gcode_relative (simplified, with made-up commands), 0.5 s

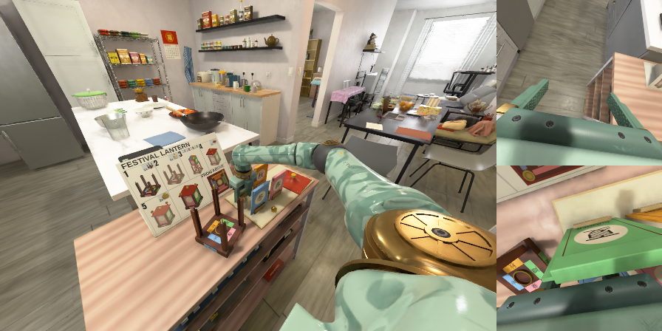R 527 -422 67, 1 0 -100, -1 -100 0, 55. L 466 372 293, 67 0 -74, 0 -100 1, 110. Base. Head -45 33. Camera 138 -63 572, 59 -59 -54, -71 -71 0

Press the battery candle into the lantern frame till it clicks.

T1 G91 G1 X0.9 Y-0.1 Z-22.1
